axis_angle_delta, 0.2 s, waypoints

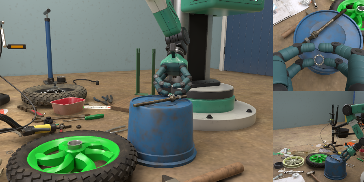R 250 -341 177, 56 -47 -68, -64 -77 0, 5, tips 18 -13 128, 18 8 127, -18 18 131, -18 -17 131. Camera 907 -791 330, -88 44 -18, 45 90 0

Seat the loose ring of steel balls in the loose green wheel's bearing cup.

position: 0.0 0.0 0.6; thumb: 0.0 0.1 0.0; index: 0.0 0.0 0.1; middle: 0.0 -0.9 -0.5; ring: 0.0 0.9 -0.4
